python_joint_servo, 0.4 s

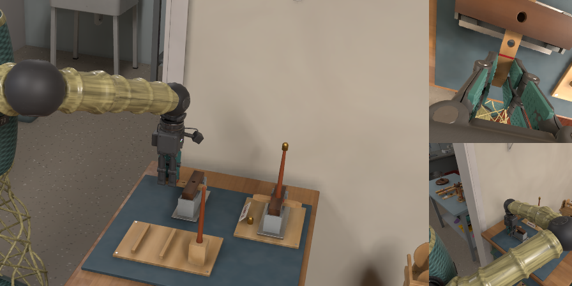R joints 109 10 69 103 106 70 72, 628 171 85, 0 0 -100, 24 -97 0, 19. Torso joints 567. Camera 1368 -1217 959, -36 82 -43, 89 44 8
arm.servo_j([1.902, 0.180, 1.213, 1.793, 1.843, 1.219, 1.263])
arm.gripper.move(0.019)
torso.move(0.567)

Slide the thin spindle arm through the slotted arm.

arm.servo_j([1.890, 0.166, 1.212, 1.724, 1.851, 1.231, 1.211])
arm.gripper.move(0.009)
